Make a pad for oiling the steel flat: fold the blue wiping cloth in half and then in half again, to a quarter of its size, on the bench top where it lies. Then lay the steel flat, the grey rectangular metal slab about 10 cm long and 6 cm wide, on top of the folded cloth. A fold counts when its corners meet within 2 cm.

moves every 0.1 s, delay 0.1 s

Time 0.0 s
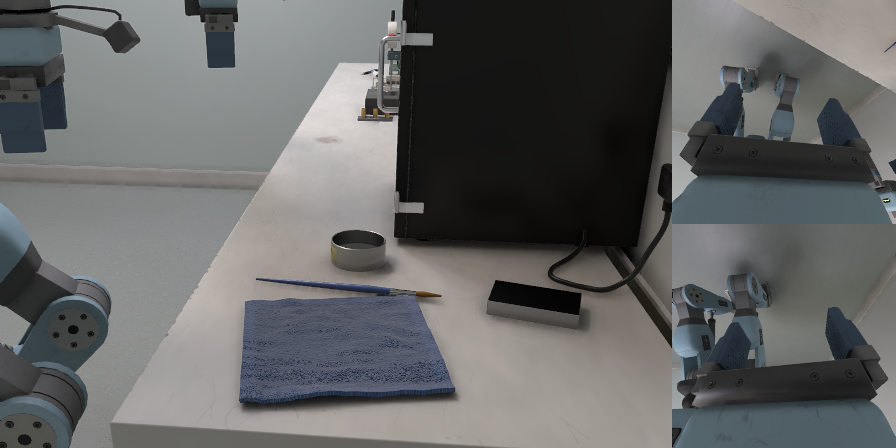C521 R423543429500600500516500401094e375469346 L459535516500600500515500401094e433501612

hold
R505502498500502500500
R512504496500505500493
R522508492500510500500
R533513488499514501487
R541516486499518501500
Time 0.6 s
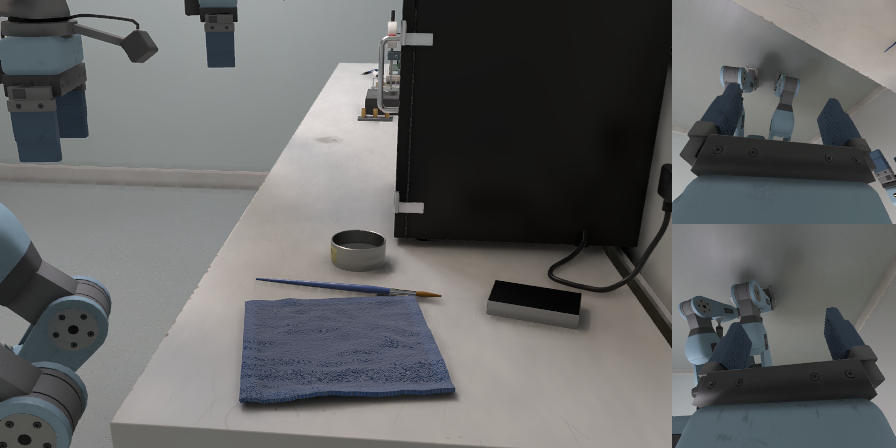C521 R431546426500600500504500400082e375476345 L459535517500600500515500401094e433501612

R544518484499520500494
R546518484498520500500
R547518485498520501494
R547518484499521501500
R547518483499521500494
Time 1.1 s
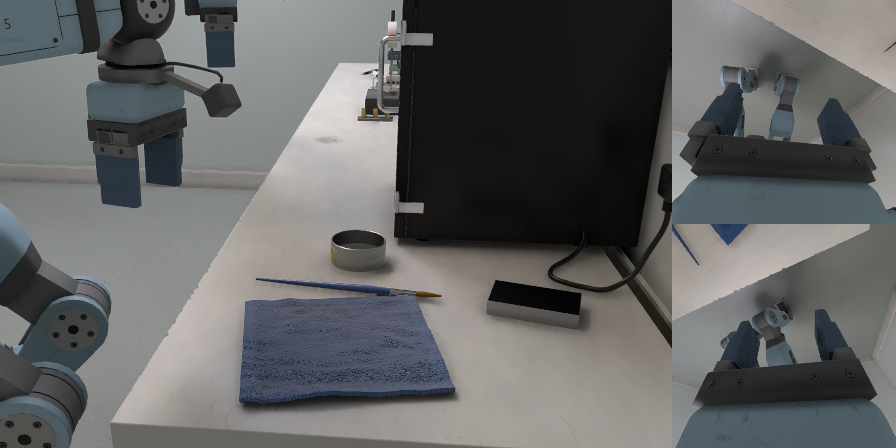C521 R455556417497600499467498406069e380515351 L459535517500600500515500401094e433501612

R547517484498520500500
R547517485498520500494
R547518484498521500500
R547518483499521500494
R548517484499521500500
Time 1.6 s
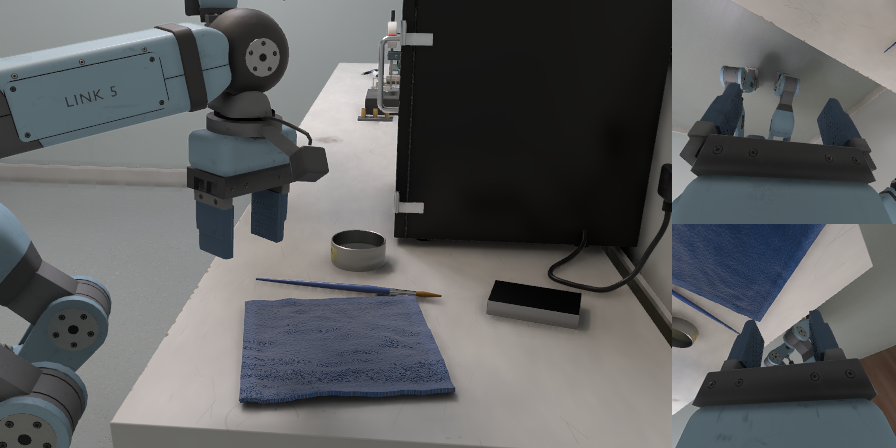C521 R481566408494600498433495426051e393531363 L459535516500600500515500401094e433501612

R548517484498520500495
R545516485498519500500
R541515486498518499493
R534512488498520499500
R526509491498523500500
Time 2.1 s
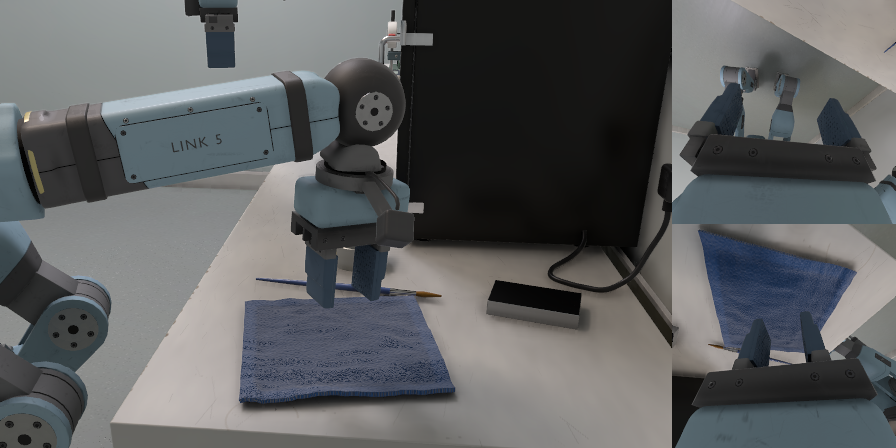C521 R505575399492600498411492456039e410537377 L459535516500600500515500401094e433501612

R524509492499521500500
R526511491499514499500
R529514489499508499500
R532518488499507499500
R528518490499506500500
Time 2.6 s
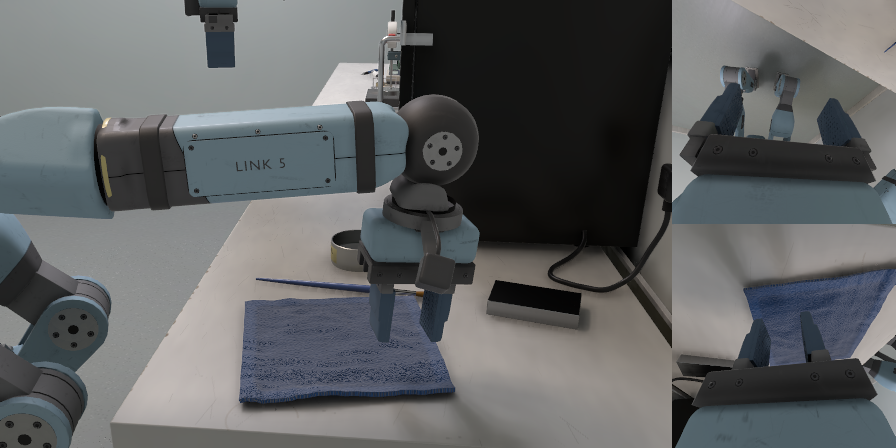C521 R521583393491600499402491485039e425536392 L459535516500600500515500401094e433501612

R519515493499505500500
R510509496499504499500
R504503498
hold
hold
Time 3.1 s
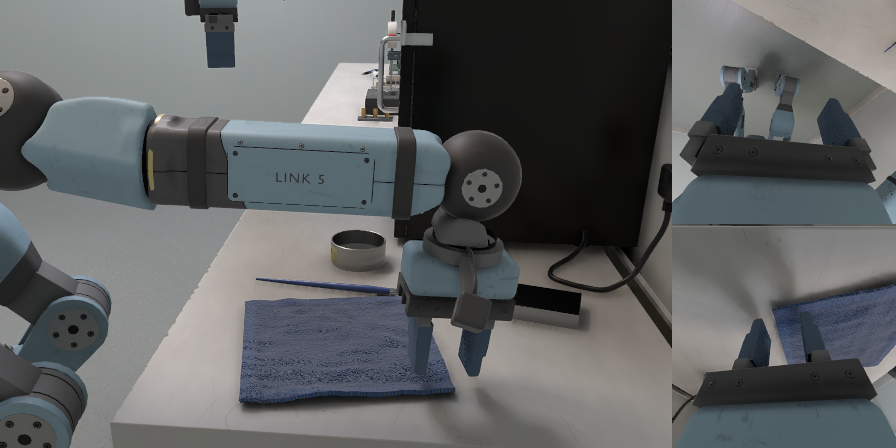C521 R527587391491600499401491490039e431534398 L459535516500600500515500401094e433501612

hold
hold
hold
R500500499
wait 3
R500501500
R500504500
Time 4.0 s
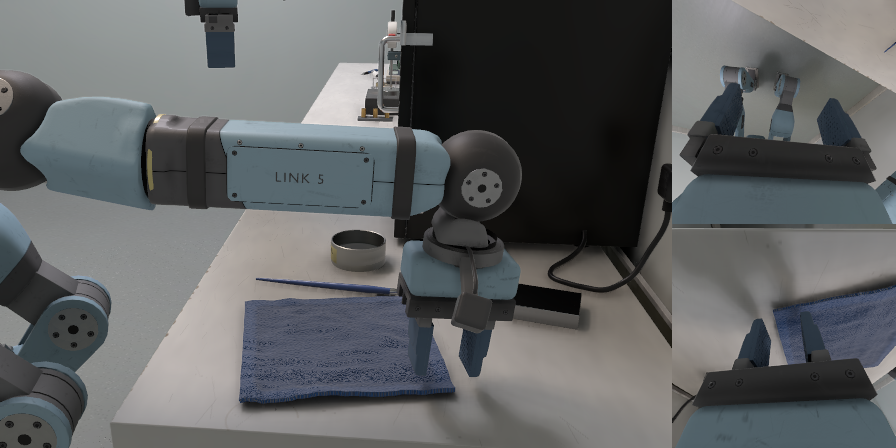C521 R527588391491600499401491490039e431534398 L459535516500600500515500401094e433501612

R500506500
R500506499
R500505499
R500505500
R500505500
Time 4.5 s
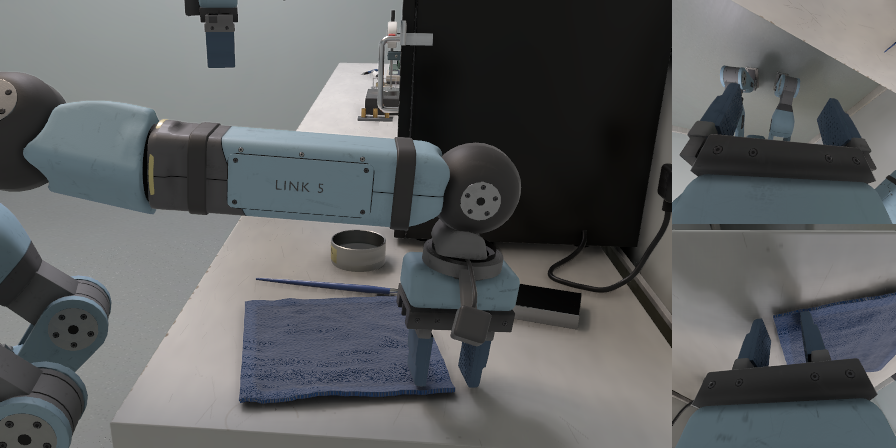C521 R527591391491600499401491490039e431534399 L459535516500600500515500401094e433501612

R500505500
R500505500
R500505500
R500505500
R500500500
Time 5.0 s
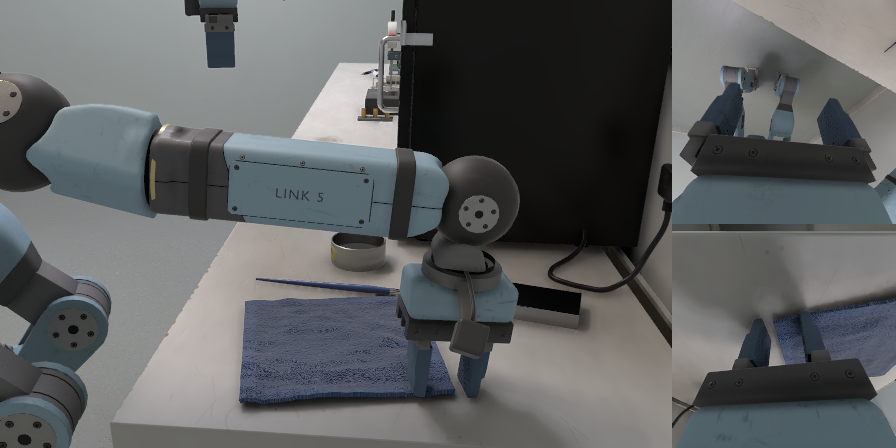C521 R527593391491600499401491490039e432535400 L459535516500600500515500401094e433501612

hold
hold
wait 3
R500500500500500500494
R498500501
R497501501500500500485
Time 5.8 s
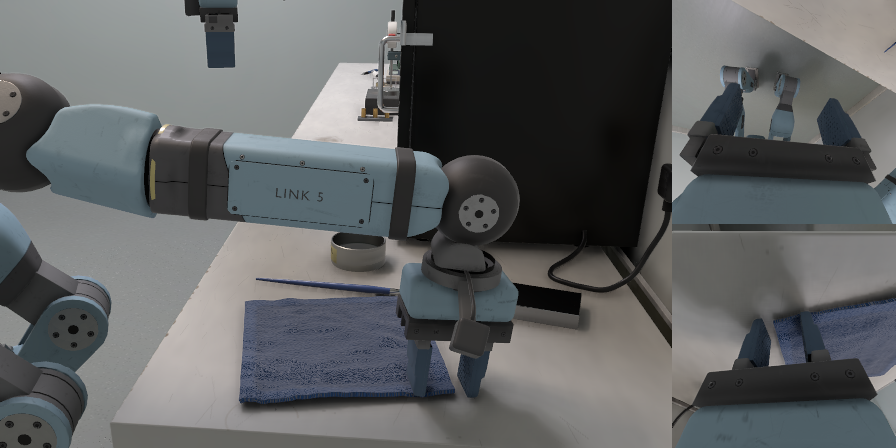C521 R526593391491600499401491490039e432535399 L459535516500600500515500401094e433501612

R496501500
R495501499500500500490
R494501499
R494502499501500500493
R496502499
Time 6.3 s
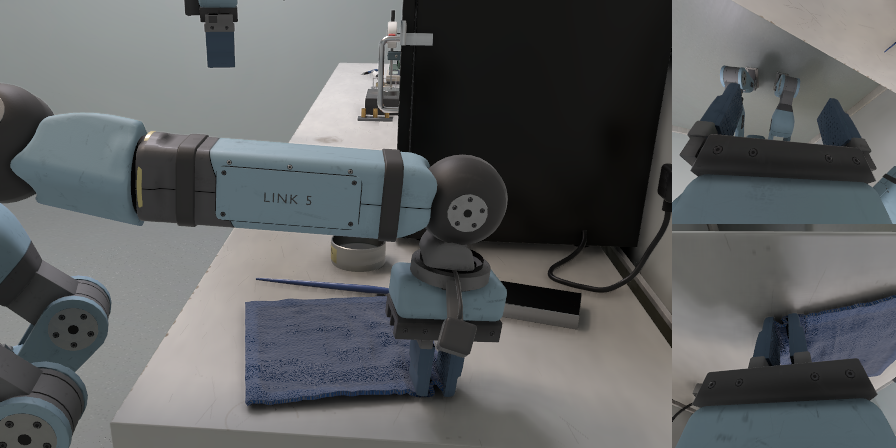C521 R524593391491600499401491490007e429536397 L459535516500600500515500401094e433501612

R497503499500500500500
hold
R499502500500500500497
hold
hold
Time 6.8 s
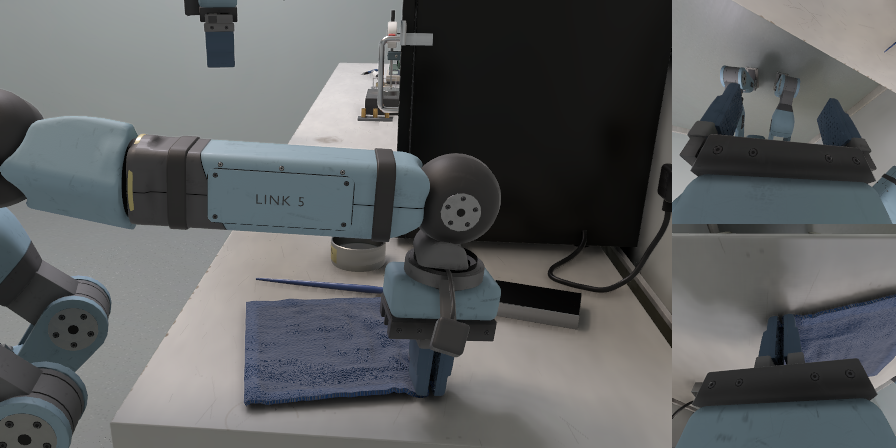C521 R523592390492600499401492490005e427537396 L459535516500600500515500401094e433501612

hold
hold
R497497500500500499506
R493489499500500497500
R488480498501500494500
R484474497502500492500
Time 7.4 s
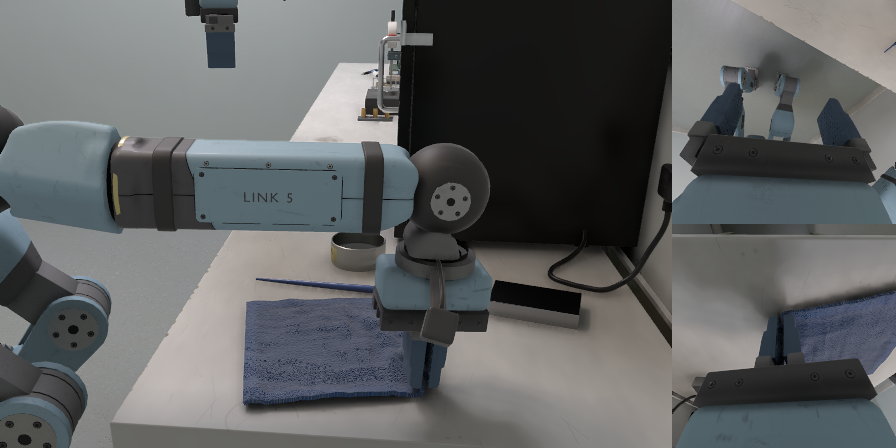C521 R520588390497600499401497490005e421539390 L459535516500600500515500401094e433501612

R480475496502500489500
R478479496502500487500
R475484496502499485500
R473488496502499484500
R471495496502499484500e449499469
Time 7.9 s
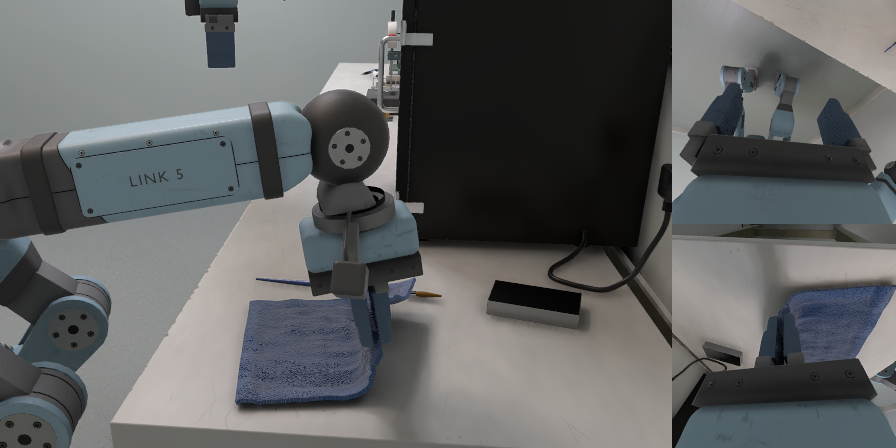C521 R509577388520598502403520490005e403541376 L459535516500600500515500401094e433501612

R471501496503499484500
R473507497503499484500
R476511497502500485500
R479513497501500489500
R482513498501500493500
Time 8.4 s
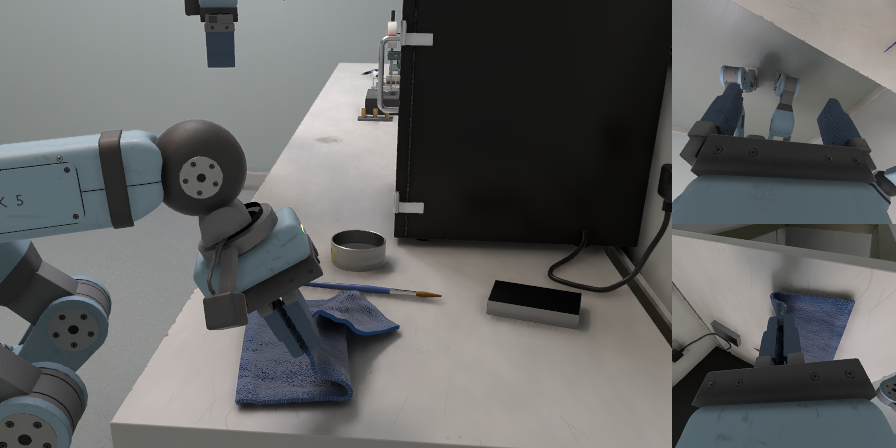C521 R494580387547588506413548490005e376542364 L459535516500600500515500401094e433501612

R484514498501500494500
R485514498501500495500
R486513498501500496500
R489511498500500496500
R494506499
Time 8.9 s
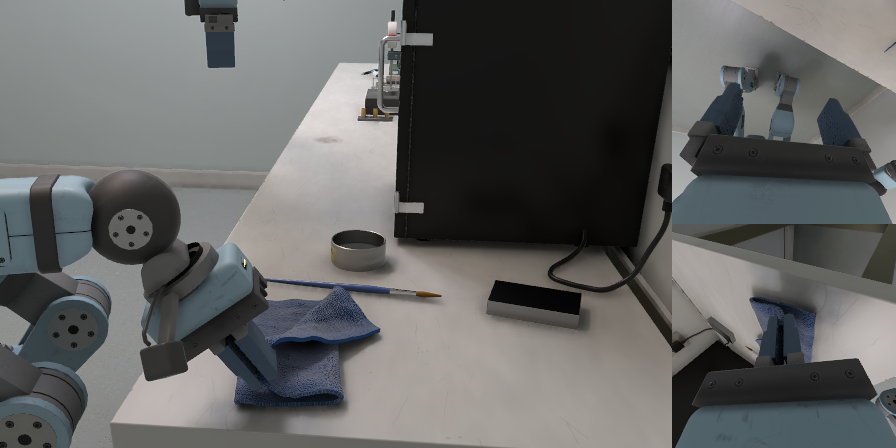C521 R485587386557582507419557490005e360544363 L459535516500600500515500401094e433501612

hold
R500500500
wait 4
R500501501
hold
hold
hold
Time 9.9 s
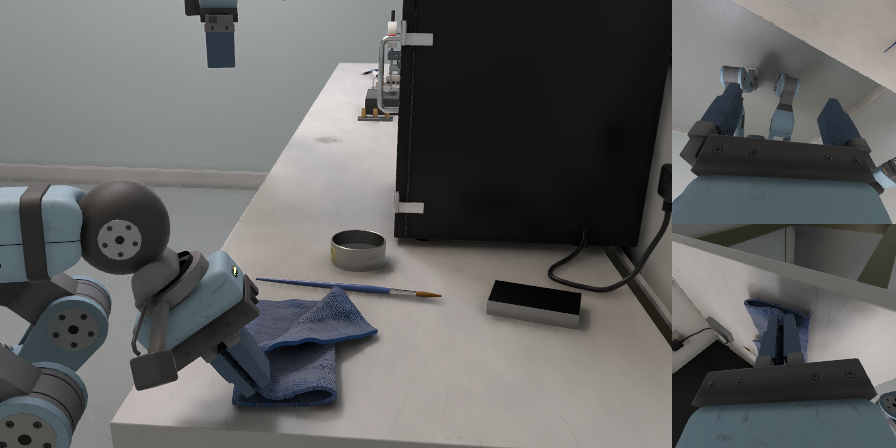C521 R484588386557582507419557490005e360545363 L459535516500600500515500401094e433501612

R498500500
R495500500
R494500499
R494500499
hold
hold
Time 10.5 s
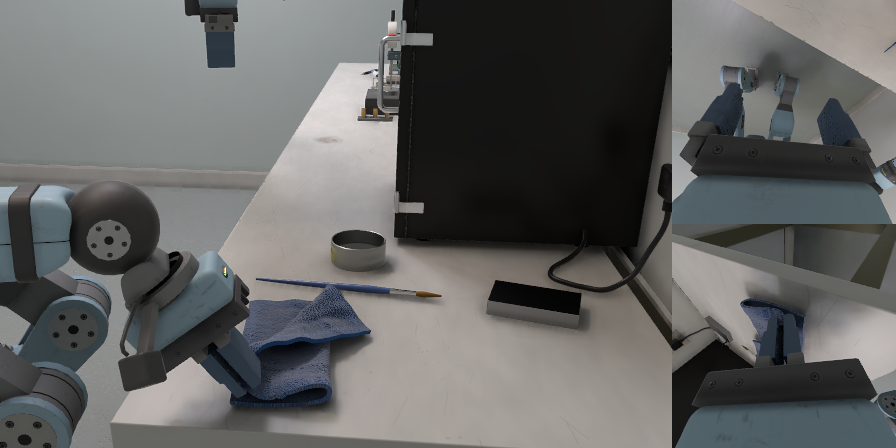C521 R482588386557582507419558490005e357544363 L459535516500600500515500401094e433501612

hold
R499500500500500500516
hold
hold
hold
hold
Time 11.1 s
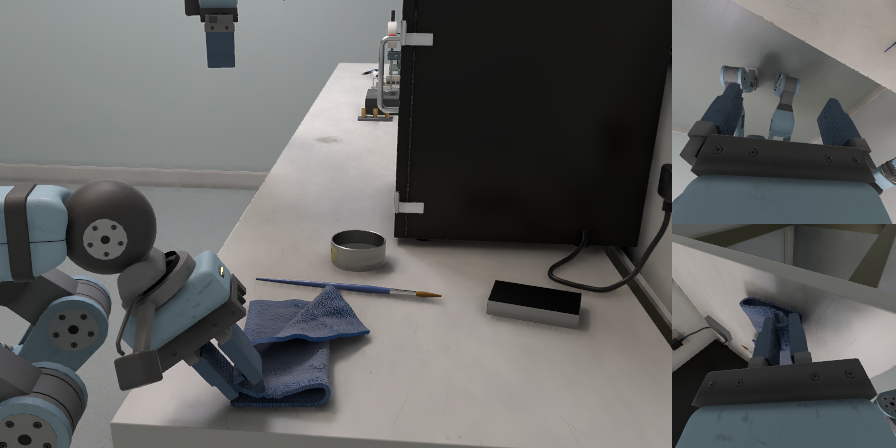C521 R481588386557582507419557490021e357544363 L459535516500600500515500401094e433501612

hold
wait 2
R496494500
R492487500
R494481503e496489493
R498481508501501501503
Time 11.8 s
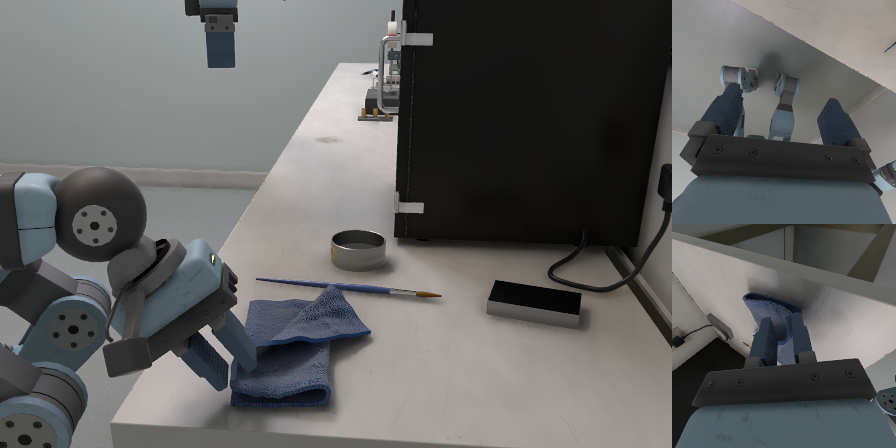C521 R479583386557582507419558490021e355541361 L459535516500600500515500401094e433501612

R505488509503509506500
R511496511505518512504
R519500516506522515500
R524501521506523515504
R526500523506523515500
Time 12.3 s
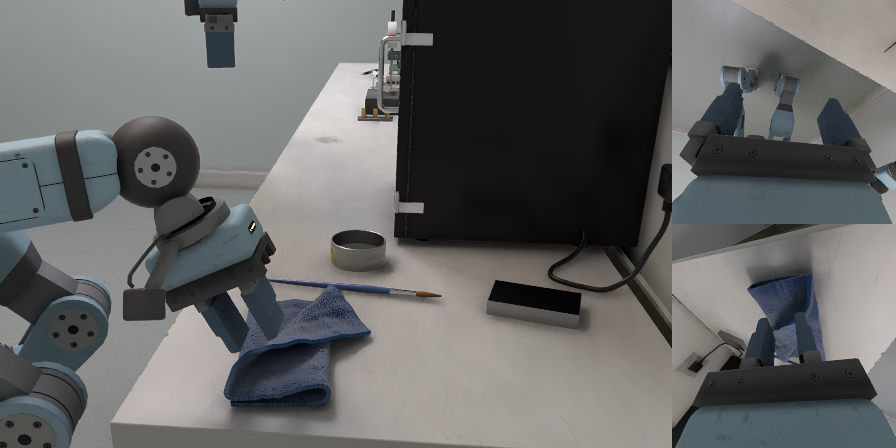C521 R485580393542591500411542518031e367545365 L459535516500600500515500401094e433501612

R526500523507523515504
R522500520507524515500
R517500518507524515500
R515501516506522514500
R516504516505519513500
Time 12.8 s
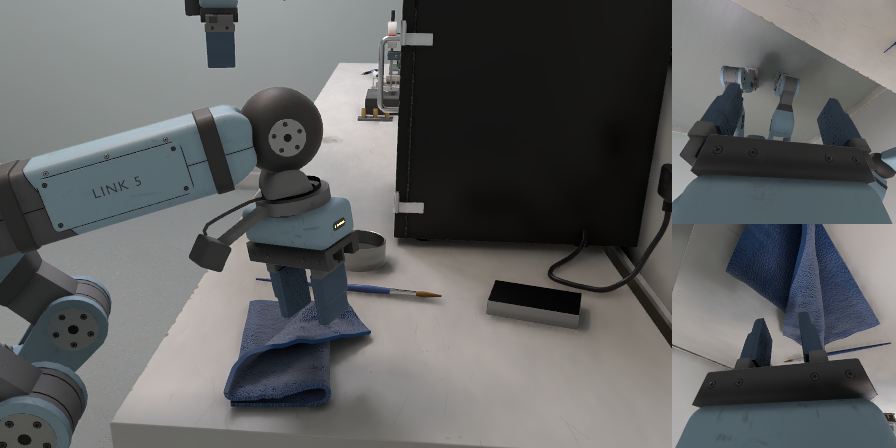C521 R498580405511599501424508564036e397555385 L459535516500600500515500401094e433501612

R519508519504516511500
R522512521504514509503
R518513517503511507500
R512511511502508505500e515498514
R505506505501505502500
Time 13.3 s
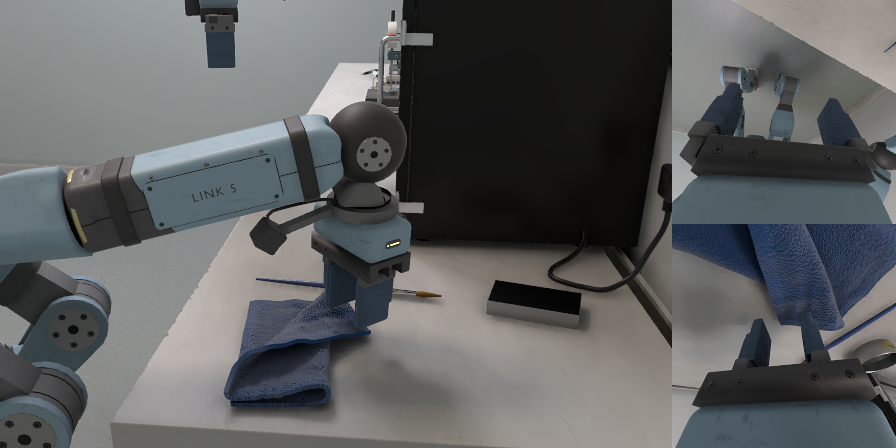C521 R507586413496600506441493580039e410556397 L459535516500600500515500401094e433501612

R501502501
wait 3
R500500500
hold
hold
R499506500500499500500
R497513499
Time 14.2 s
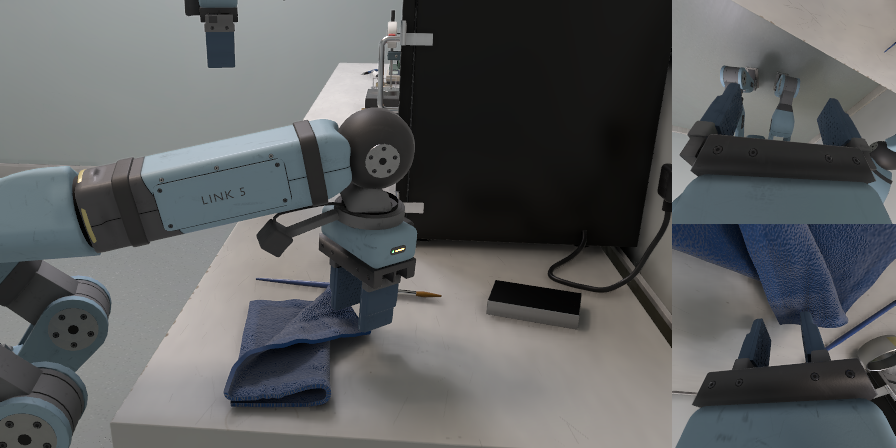C521 R508587414495600507443492582039e412555399 L459535516500600500515500401094e433501612

R496515499500499500500
R497513499500499500495
R497508502
R497503504500500500485
R497502504
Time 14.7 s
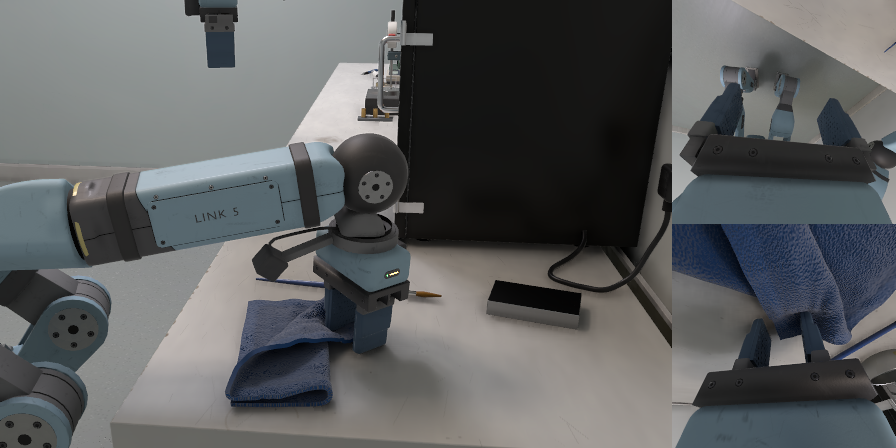C521 R507593414495600507442492581037e410557399 L459535516500600500515500401094e433501612

R497502504500500500490
R496502504
R496502504500500500493
R497503503
R499503502
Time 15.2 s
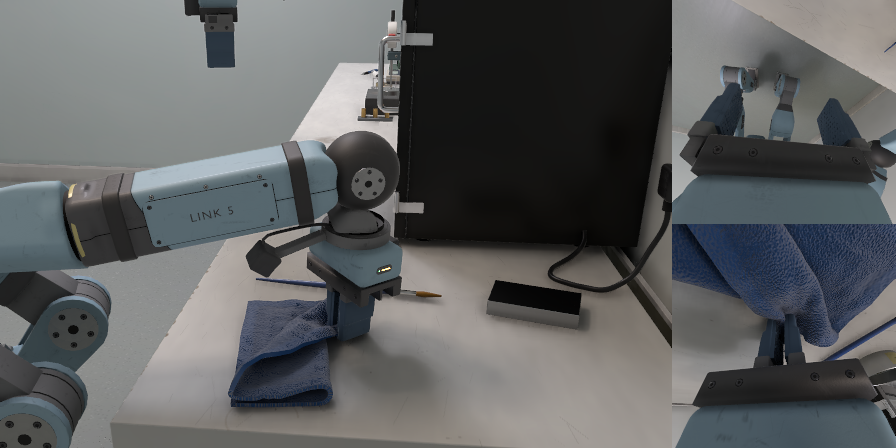C521 R505593416495600507442492581006e409558399 L459535516500600500515500401094e433501612

hold
R499503501500500500497
hold
hold
hold
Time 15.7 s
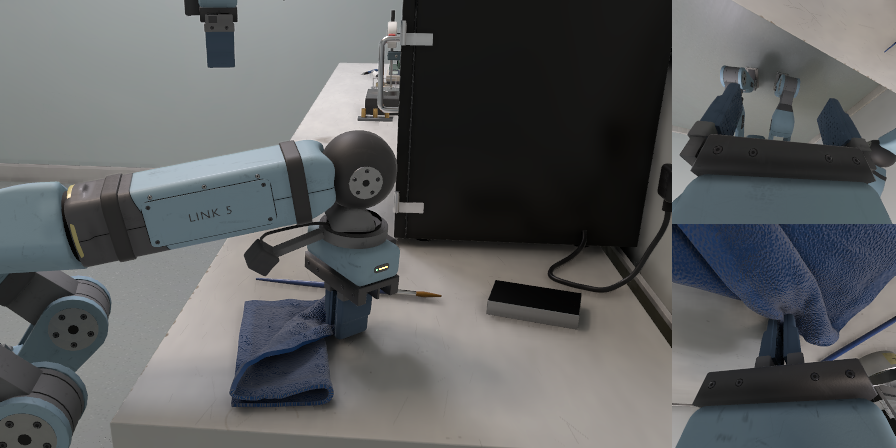C521 R505593417495600507442492581005e408558399 L459535516500600500515500401094e433501612

R495496500499498499500
R490488500497496497507
R485480500495495495500
R482476501493493495500
R484480502493489494500
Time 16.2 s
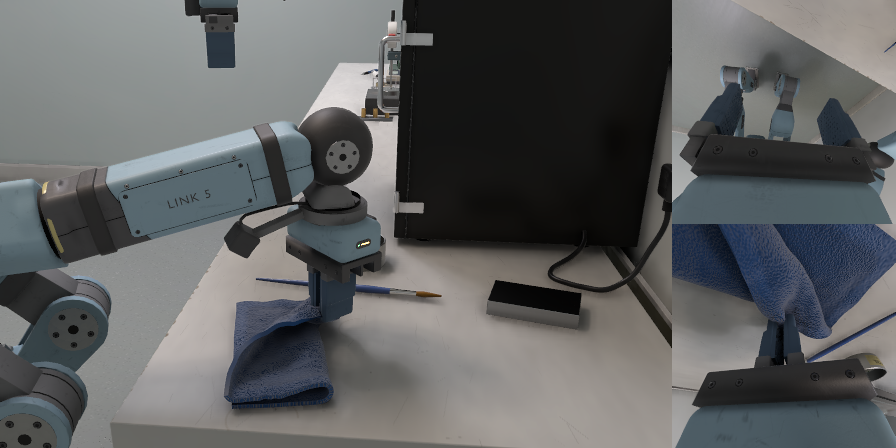C521 R498585417501600499435502576005e403559394 L459535516500600500515500401094e433501612

R489487502494487493500e488494482
R492491502494486493500
R493492503494484493500
R492494504495484492500
R492495503495484492500
